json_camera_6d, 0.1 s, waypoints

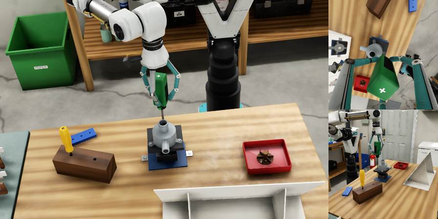R -14 -32 1463, 9 75 66, 21 -66 72, 38, tips 0 -21 198, 21 17 198, -27 12 198. Camera 1198, -8 -72 -68
{"arm": {"position": [-0.014, -0.032, 1.463], "rotation": [-0.973, -0.074, 0.219, 0.212, -0.660, 0.721], "gripper": 0.038, "thumb": [0.000, -0.021, 0.198], "index": [0.021, 0.017, 0.198], "middle": [-0.027, 0.012, 0.198]}}

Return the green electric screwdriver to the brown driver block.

{"arm": {"position": [-0.013, -0.035, 1.462], "rotation": [-0.974, -0.067, 0.215, 0.205, -0.660, 0.722], "gripper": 0.023, "thumb": [0.001, -0.001, 0.192], "index": [-0.033, -0.004, 0.170], "middle": [0.028, -0.007, 0.172]}}
